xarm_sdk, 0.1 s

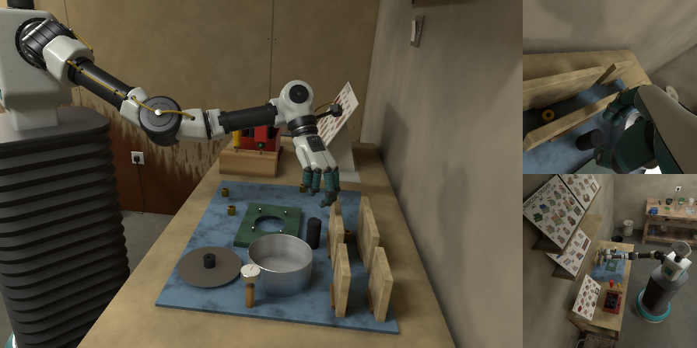R 383 -752 135, 0 0 -100, -26 -97 0, 39, tips 15 20 124, 24 74 125, 6 74 125, -10 40 66, -22 39 59. Base. Camera -201 -1223 505, 60 69 -40, 76 -65 3
arm.set_servo_cartesian([382.8, -751.7, 134.6, -179.8, 0.0, -15.1])
arm.set_gripper_position(347)
arm.move_thumb(15.1, 19.6, 124.4)
arm.move_index(23.8, 73.8, 125.4)
arm.move_middle(5.7, 73.8, 125.0)
arm.move_ring(-9.8, 40.2, 65.6)
arm.move_little(-21.5, 39.3, 59.1)
base.move(0.0, 0.0, 0.0)

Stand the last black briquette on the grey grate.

arm.set_servo_cartesian([370.0, -758.2, 113.4, -179.8, 0.1, -17.1])
arm.set_gripper_position(350)
arm.move_thumb(15.3, 19.7, 124.4)
arm.move_index(23.7, 73.8, 125.4)
arm.move_middle(5.7, 74.4, 125.0)
arm.move_ring(-9.8, 40.1, 65.2)
arm.move_little(-21.3, 39.3, 58.5)
base.move(0.1, 0.0, 0.0)
